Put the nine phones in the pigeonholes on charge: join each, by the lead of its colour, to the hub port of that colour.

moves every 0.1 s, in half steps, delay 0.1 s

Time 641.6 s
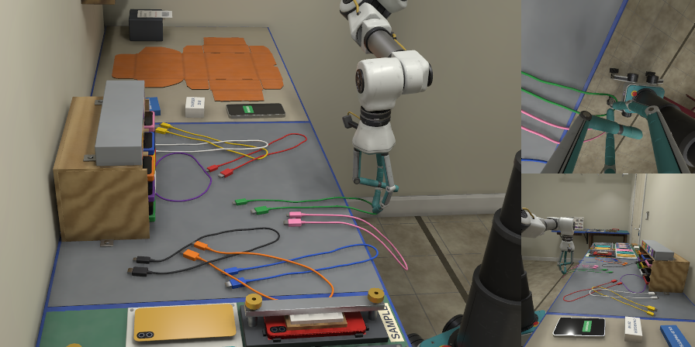C530 R570689546510600501599490509043t500554654i507512700m490513701e567606636

R615528511502498484500i500494499m503492498
R615526513m502495499
R611522512501498492500
R593514511i500499500
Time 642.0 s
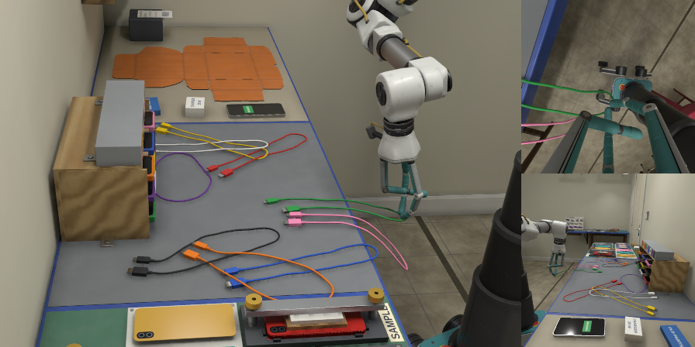C530 R587693548517598502598483510035t500554654i507505699m492505700e572610637

R568504506
R533492503
R504480499
R473462496
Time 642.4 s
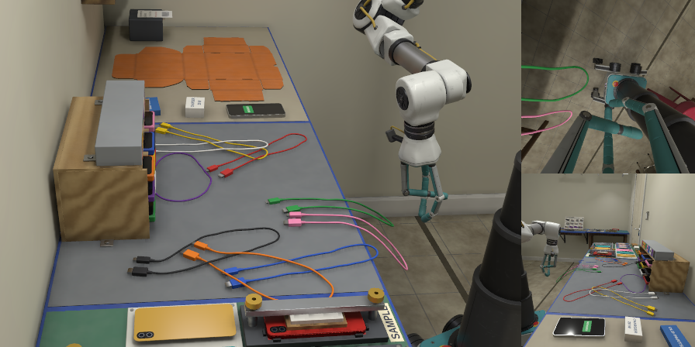C530 R597694549519598502598481511034t500554654i507504699m492505700e576613638

R448448491500500502500
R426438489499500506500
R411432489499500510500
R403428488500500512500
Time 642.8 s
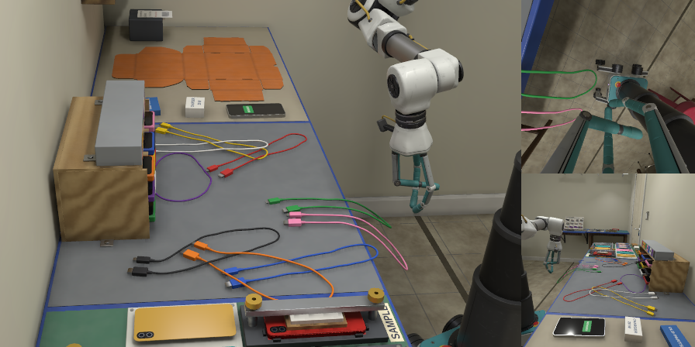C530 R588686548517599502598483511034t500554654i507504699m492505700e571608637

R401426488500500512500
R395430489500502512500
R393438489500502512500
R390454494500504514500
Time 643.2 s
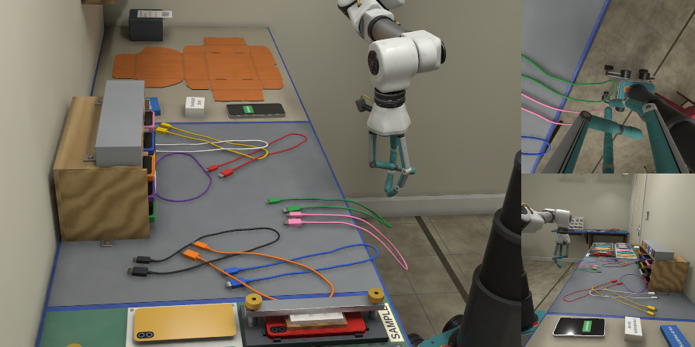C530 R571676547511599501599489510034t500554654i507504699m492505700e565602637

R386468496500506514500e478474503
R385480499500508516500
R383486501500508516500
R383490501500508516500
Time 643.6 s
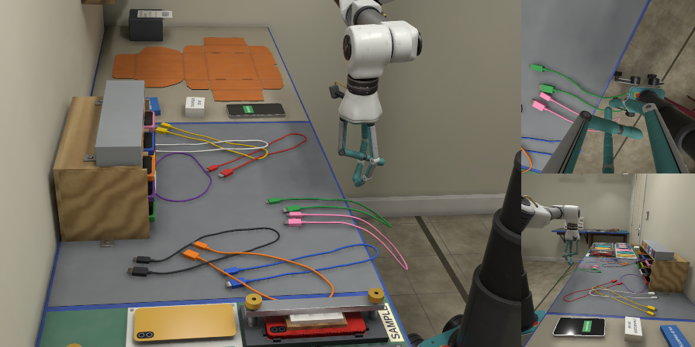C530 R554672546503600501600497507034t500554654i507504699m492505700e561599636

R381490501498508516500
R383492501498508516500
R381490501498510516500
R383490501501510518500
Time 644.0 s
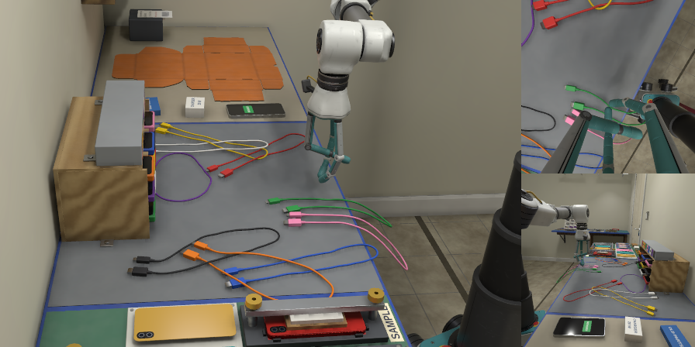C530 R535671547496600501600504503034t500554654i507504699m492505700e559596635

R383490501501510518500
R383490501501508518500
R389492502500508516500
R417492502500506512500
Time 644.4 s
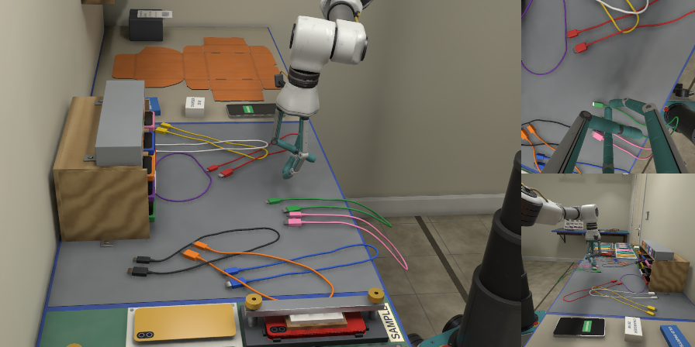C530 R519670547488599502599512498034t500554654i507504699m492505700e557595633

R452494501
hold
R496496499
hold
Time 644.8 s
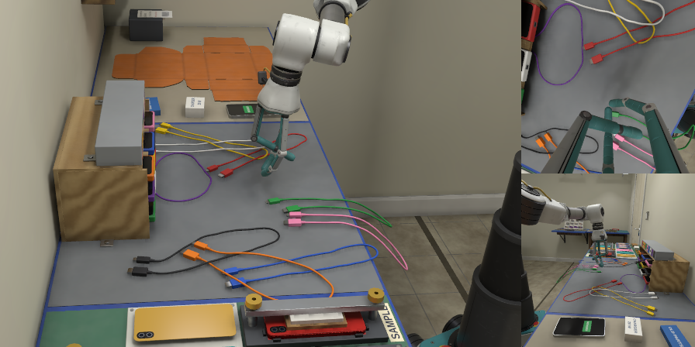C530 R510669548485599502599516496034t500554654i507504699m492505700e555594631

hold
R467496499501502506500
R433494500499506510500
R401492500500508514500
R389492502500508514500
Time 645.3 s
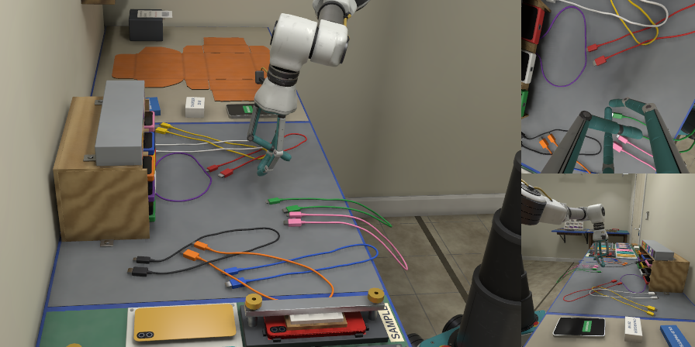C530 R506669548483598502598518495034t500554654i507504699m492505700e555594630

R393490502500508514500
R405492502500506514500
R421492499500506512500
R437494501499504510500
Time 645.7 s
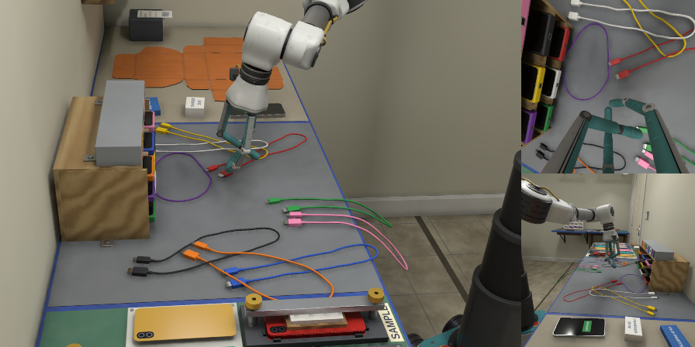C530 R489668548476597503597524491034t500554654i507504699m492505700e552594626

R454494501499504508500
R467494499
R480496499
R490496499
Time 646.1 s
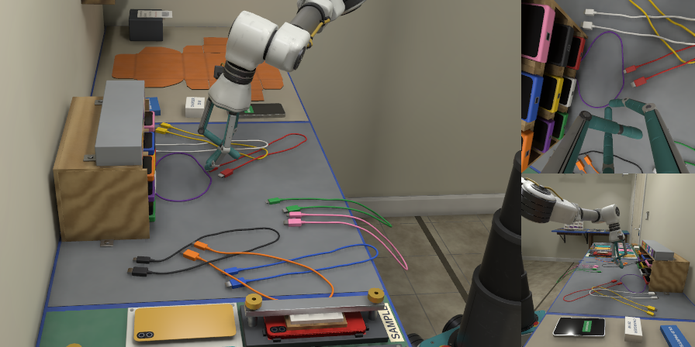C530 R480668548472596503595528489034t500554654i507504699m492505700e551593623

hold
hold
hold
hold
hold
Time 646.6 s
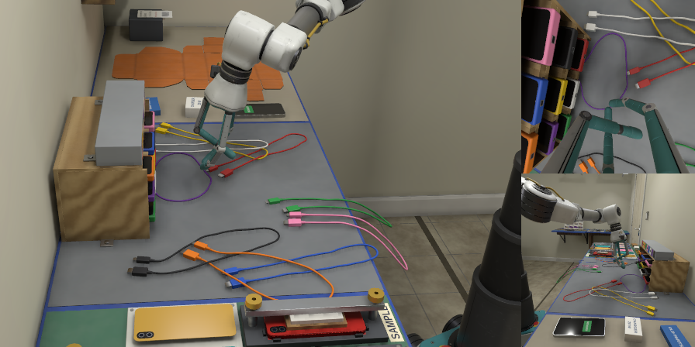C530 R478668548471596503595529489034t500554654i507504699m492505700e550593622

R498506500
R492518503500498502500
R485532506500494502500
R479542507500492500500
R479546509500492500500
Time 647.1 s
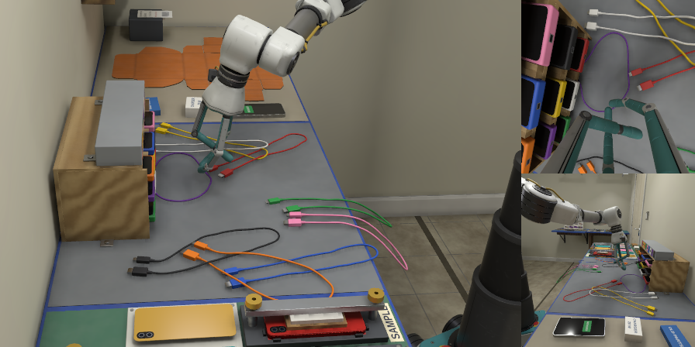C530 R477671549471596503595529490034t500554654i507504699m492505700e550594622

R481546507500494500500
R488542504
R494538503
R498530500500498502500
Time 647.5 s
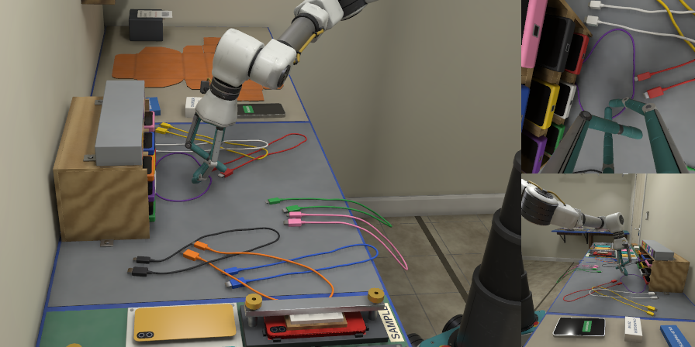C530 R474678550471596502596529493034t500554654i507504699m492505700e551595620

R502522500
R512512500
R528506500500496500500
R548500499500494500500
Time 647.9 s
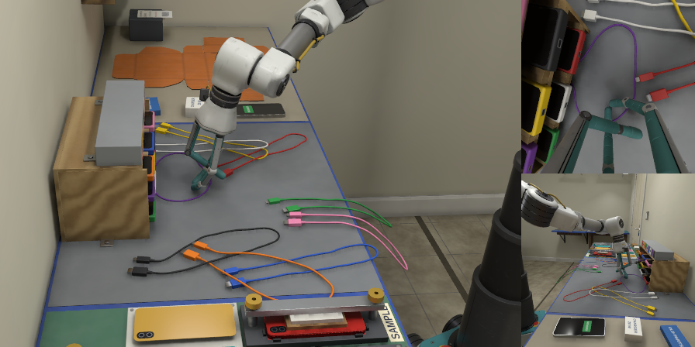C530 R474682550471596502595529494034t500554654i507504699m492504700e552597619

R567500500500492500500
R581498500500490500500
R591498499500490500500i501501501m499502501
R595498500500488500500i501502501m499503501
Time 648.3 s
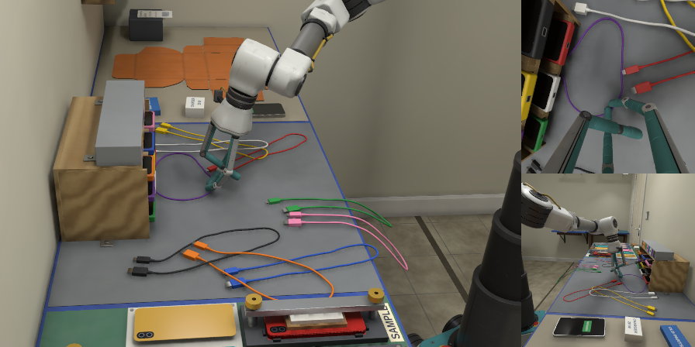C530 R483682550470596501596530498033t500554654i507504699m493503699e554597624

R599498500500488500500i501503501m499504501
R600498504500486498500i501504501m499505501
R600500508500486498500m498505501
R599500512500484498500i501504501m497504501
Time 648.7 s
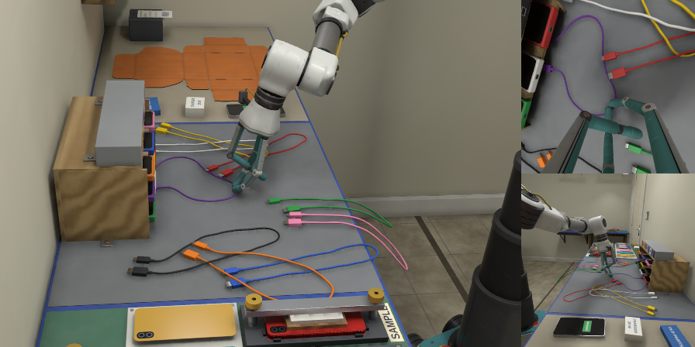C530 R497682550470595499595530504034t500554654i508504700m493505700e557597631

R597500514500484500500i501503500m497502500
R585500516502486500500
R570500512502488500500
R546500507i501499501m501498501
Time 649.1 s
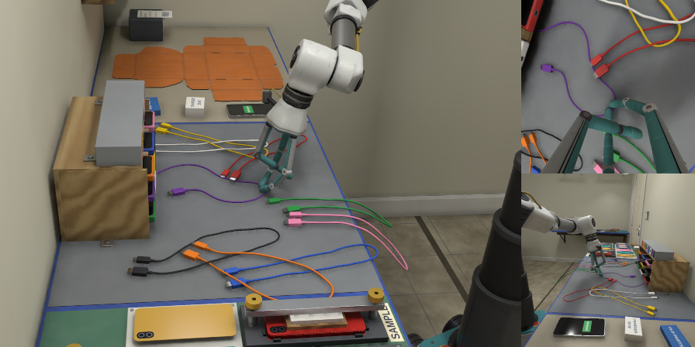C530 R510682552470595496595530511035t500554654i507505699m492506699e561597638

R527500502500496498500i502497501m502496501
Rm502496502
Ri502501501m501500501
R504498501i501503501m500504501
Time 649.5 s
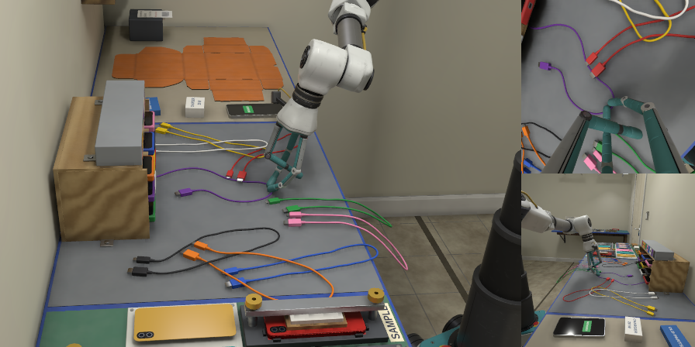C530 R515682552471596496595529514032t500554654i508501700m494500700e562596641

Ri500503500m499509500
R502496502i499505500m497512499
R500490500i499507499m496513498
R498478500i499503500m495511499
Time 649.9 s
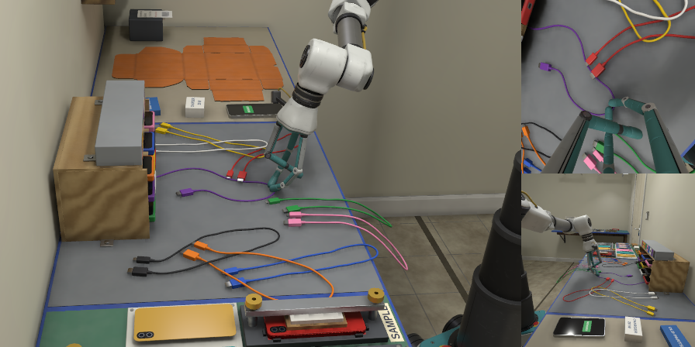C530 R515682553471596496595529514036t500554654i507505699m493509698e562596641

R498462512500496500500i501500500m496504501
R498446531500490500500i501497501m500494502
R503450548502484498500i500498500m503491501
R506464542m503493500
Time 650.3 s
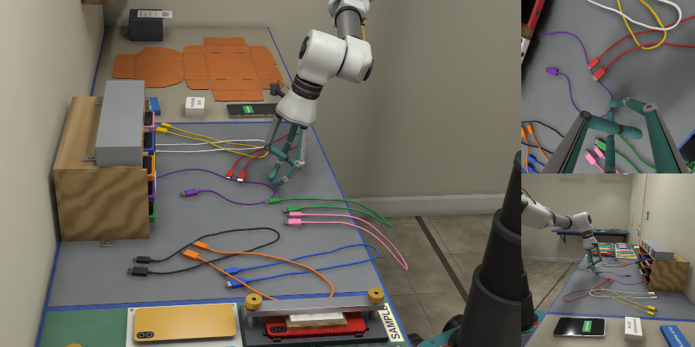C530 R514676556472596495594529517037t500554654i508505700m490508700e562591645

Rm502496500
hold
hold
hold
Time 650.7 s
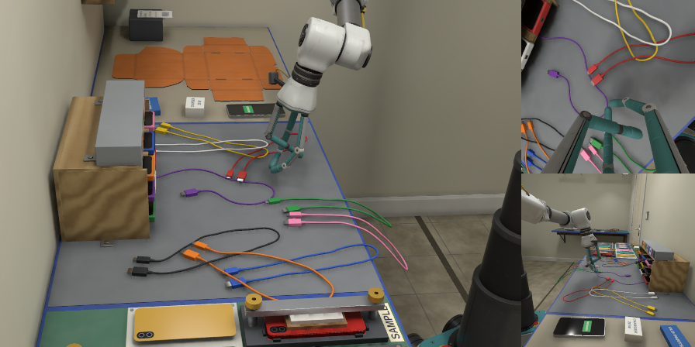C530 R515674559473596494594528521034t500554654i507504699m492504700e562588648

R506494513500496500500
R509490531500492500500
R514484557500484498500
R520478580501478496500
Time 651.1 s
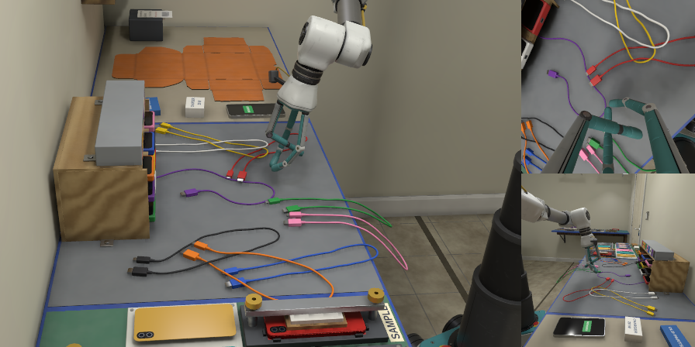C530 R515673562473596494593528524034t500554654i507504699m492504700e563585652

R527476603501470494500
R530476623503464493500
R534486635503460493500
R536498638505460491500
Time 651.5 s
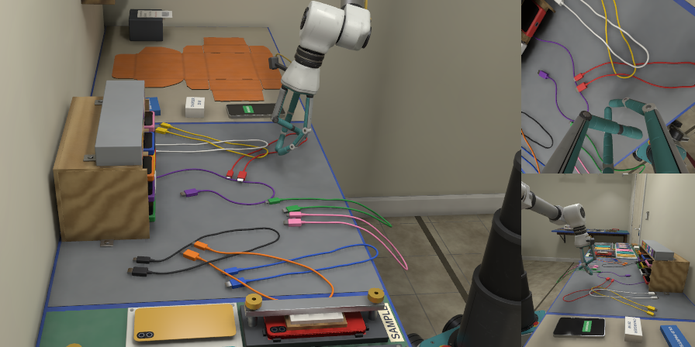C530 R520670579477597491589524539034t500554654i507504699m492504700e569569665

R539512640505460491500
R538522638505462491500
R538530638505464491500
R538536634507466491500
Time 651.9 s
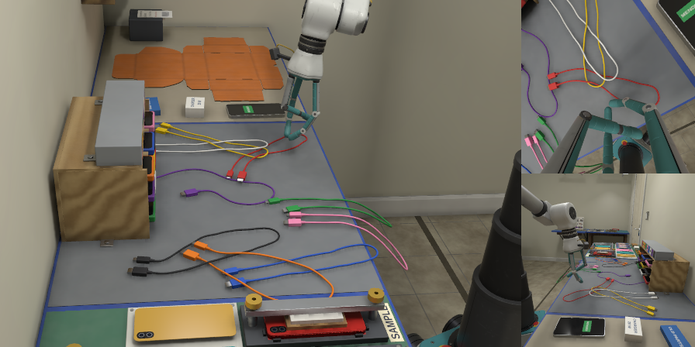C530 R525673597483598489581520555034t500554654i507504699m492504700e575556672

R542546623507472491500
R545552611509480491500
R554542607508488489500
R559520602510496488500
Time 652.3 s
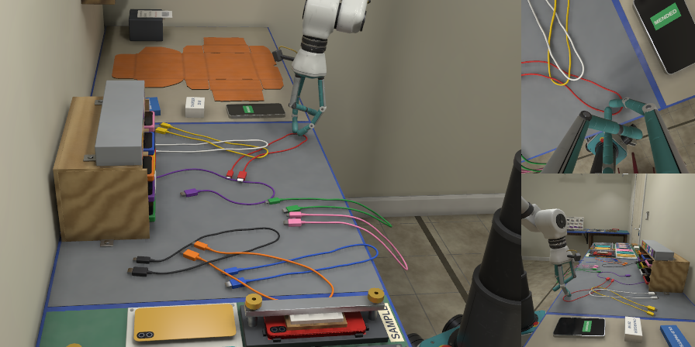C530 R531680616489599490573514567034t500554654i507504699m492504700e579545676

R541482557507504493500
R518454495504512499500
R490448431499520506500
R474456389497526508500
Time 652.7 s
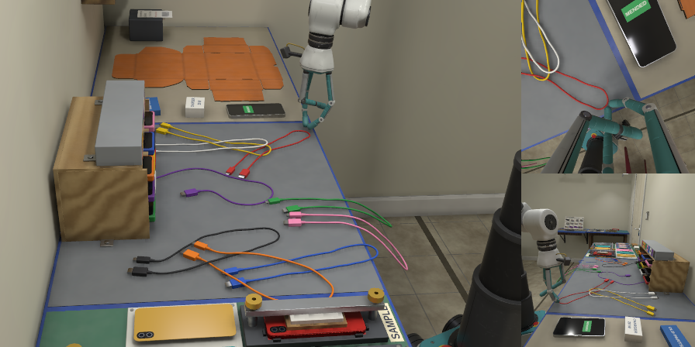C530 R537678624493600494575510566034t500554654i507504699m493504700e581538677

R466470367495530509500
R465476360496532511500
R463478358494534511500
R465480356494534511500
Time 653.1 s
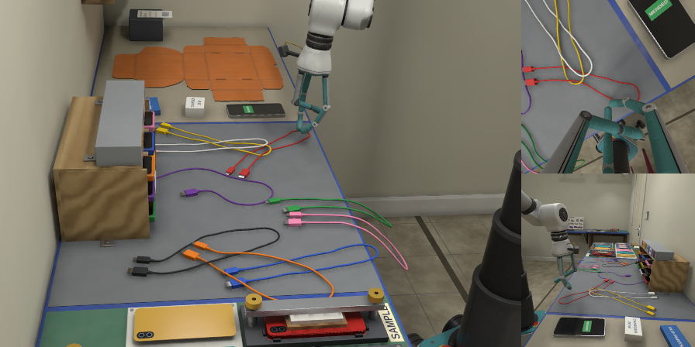C530 R531673602486599493584515552034t500554654i507504699m493504700e577551674

R465480356494534511500
R465482356496534511500e452618436
R465482356496534511500
R465480358496534513500
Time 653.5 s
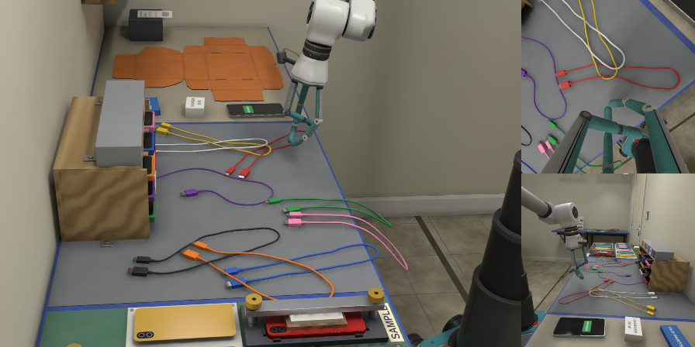C530 R525671584481598493590520537034t500554654i507504699m493504700e572564669

R468482367496532511500
R470482381496528511500
R477486400497524508500
R482488420497518507500
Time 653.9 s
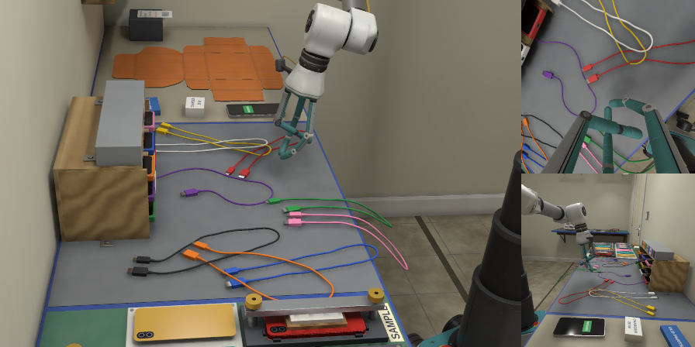C530 R518669562474596495594526521034t500554654i507504699m493504700e563584652

R487490439497514507500
R492492457499510504500
R496494472
R500496484
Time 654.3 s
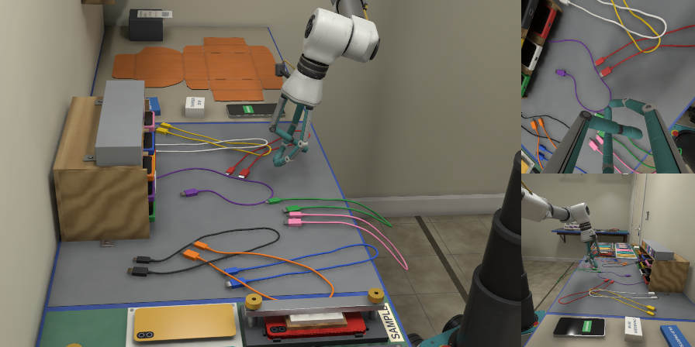C530 R516668555471596496595529514034t500554654i507504699m493504700e560589645

hold
hold
hold
R495506495
R488516490500498500500
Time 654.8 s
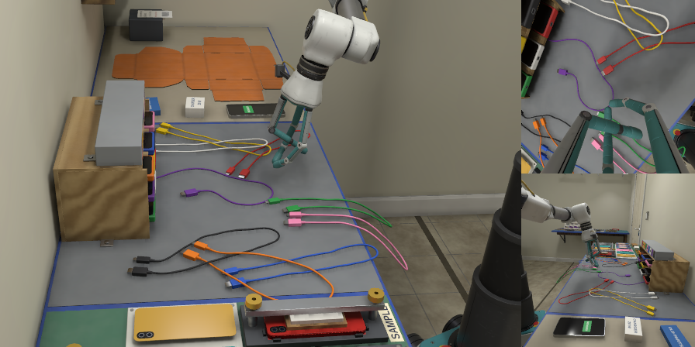C530 R516668554471596496595529514034t500554654i507504699m493504700e560590644

R477530481500496500500
R472538476500494500500
R470544474500492502500
R472546478
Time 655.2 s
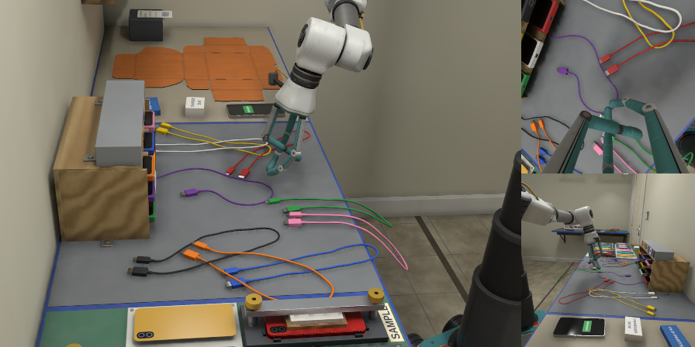C530 R512672551472596496595529516034t500554654i507504699m493504700e560592642

R479544483498494502500
R488542490
R495534495
R502526498
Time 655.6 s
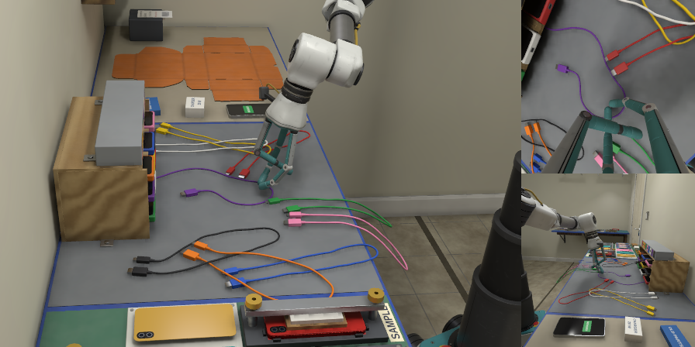C530 R509680549471596494594529518034t500554654i507504699m493504700e560596638

R512516502500498500500
R525508508
R544502514500494498500
R562500521502494498500m500502500
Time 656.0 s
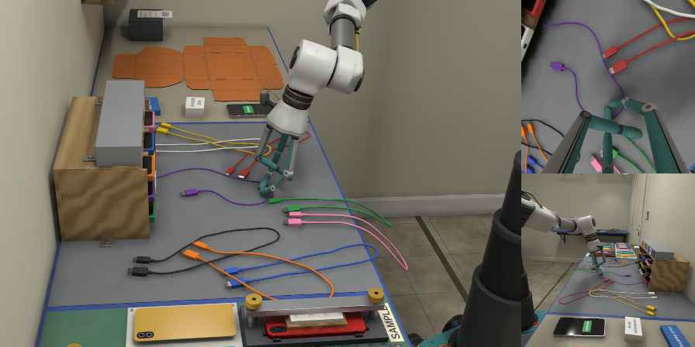C530 R511682549471596494594529519033t500554654i507503699m493502699e561596639

R574500525503492493500i502502501m500504500
R583500528503492490500i502504502m499506501
R587498530504492485500i503505502m498507502
R587500530504492483500i503507503m497507503
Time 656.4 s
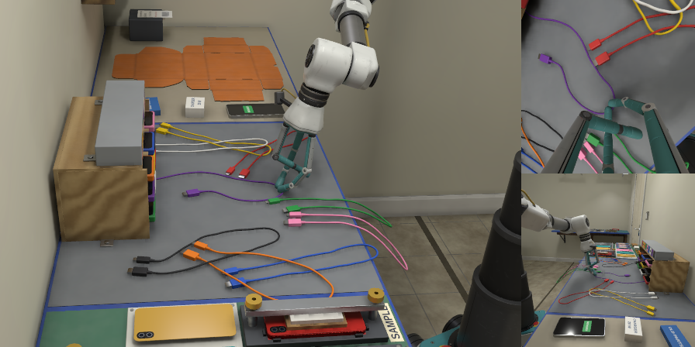C530 R520682552474596494594527523033t500554654i507503699m494505699e562595643

R579500527504494485500i503508502m496505503
R566502523504494487500
R547502515
hold
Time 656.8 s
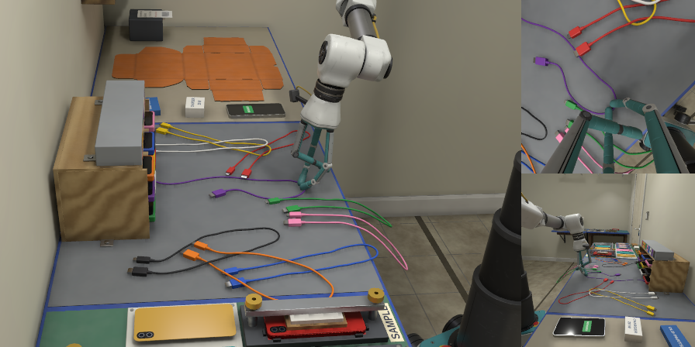C530 R532682556481598494594519527036t500554654i508506700m492506700e564592648

hold
hold
hold
hold
hold
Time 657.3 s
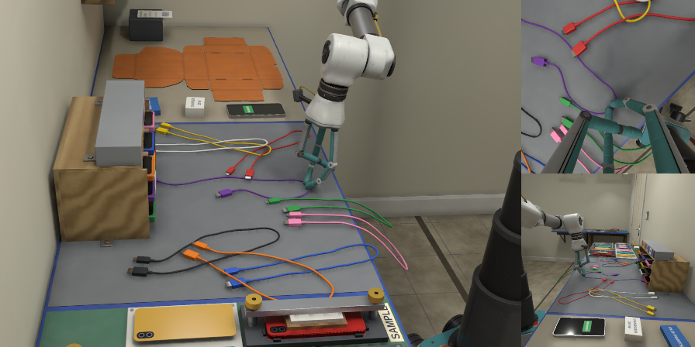C530 R534682557482598495594518527036t500554654i508506700m492505700e564592648

R519504507501500496500
R536504513503498492500
R562504521504496487500
R581504529506496483500
R594504535507496479500
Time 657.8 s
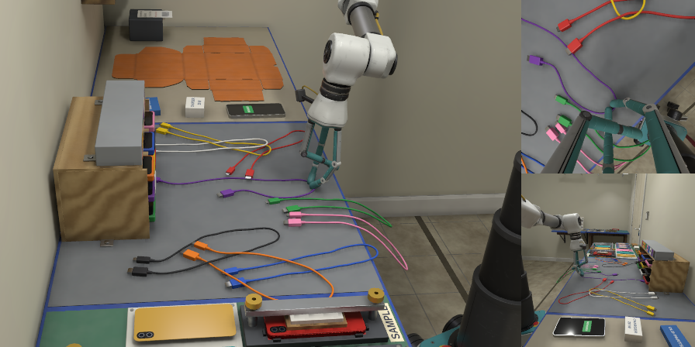C530 R538682559486599495595515528036t500554654i508506700m492505700e565591650

R598508536509496476500i500497499m500499499
R592518533509496476500i499495499m501498498
R581528529509498478500i499495499m501499498
R577534527507498479500i500502501m499504500
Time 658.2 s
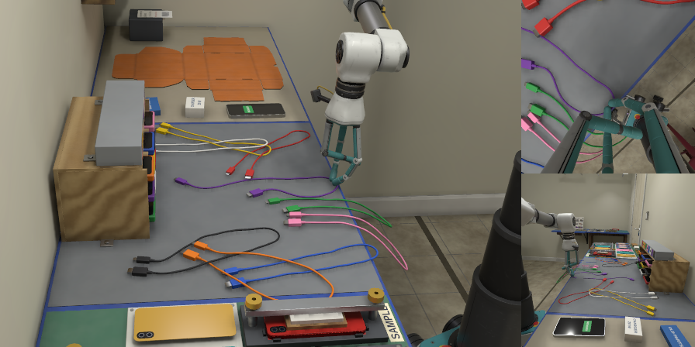C530 R551682563495600498595505530032t500554654i507500698m493501698e566589652

R579538529509498478500i502516504m498513504
R579538529507498479500i507525508m498521506
R570532522507500481500i513528510m497508504
R534506509503500492500i505512503m499496500
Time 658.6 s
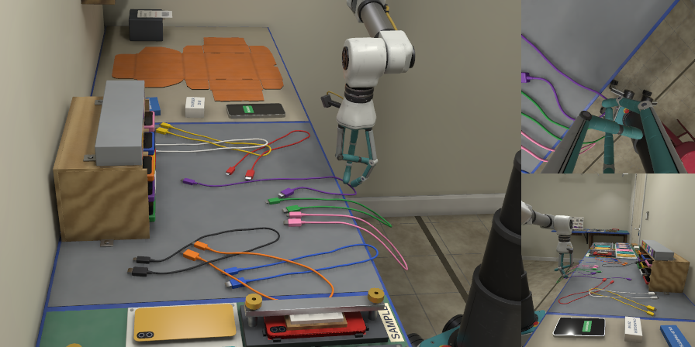C530 R563688568506600502595493531040t500554654i509508701m493513700e568591653

R512492502i498498500m500492499
Ri496494499
Ri497493498
R502496498
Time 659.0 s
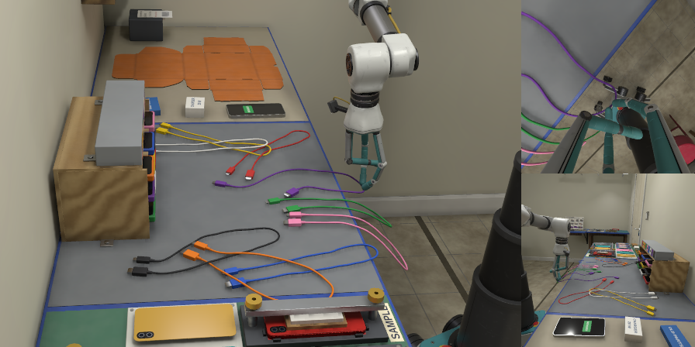C530 R566688569509600503595491531036t500554654i509507700m492505700e568590654

R502498500
Ri499499500
R502496500m500499500
R495484497500500502500
R485470492499500504500
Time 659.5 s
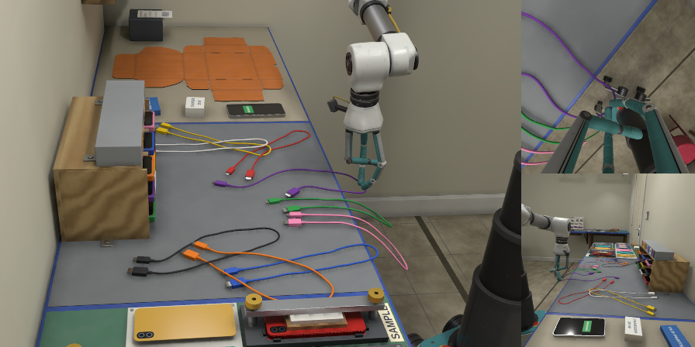C530 R566687569509600503595491531034t500554654i507504700m492504700e568590654

R474450488497500508500
R461434485496500513500
R445422484495500519500
R427422482494502525500
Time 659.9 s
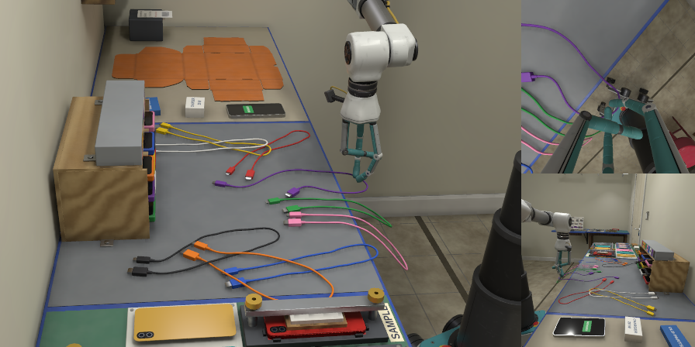C530 R560679567504600501595496531034t500554654i507504700m492504700e567587654

R408434479490502532500
R396452479489504536500
R386466478486504540500
R384474479486504542500
